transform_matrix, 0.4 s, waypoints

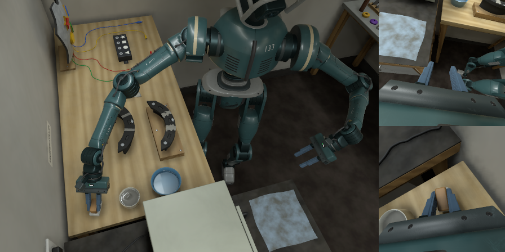R 622 -558 39, 61 0 -79, 1 -100 1, 24. L 411 241 126, 18 -69 -70, -97 -24 -1, 40. Base. Camera 992 -249 1139, -58 3 -82, -3 100 6
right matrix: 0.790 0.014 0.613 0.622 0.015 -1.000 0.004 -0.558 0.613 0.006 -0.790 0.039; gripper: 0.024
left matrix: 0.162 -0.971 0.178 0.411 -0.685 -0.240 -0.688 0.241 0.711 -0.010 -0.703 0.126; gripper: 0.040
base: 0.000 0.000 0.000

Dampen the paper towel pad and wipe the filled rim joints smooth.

right matrix: 0.790 0.014 0.613 0.621 0.015 -1.000 0.004 -0.557 0.613 0.006 -0.790 0.067; gripper: 0.000
left matrix: 0.163 -0.969 0.186 0.411 -0.684 -0.247 -0.686 0.241 0.711 -0.015 -0.703 0.126
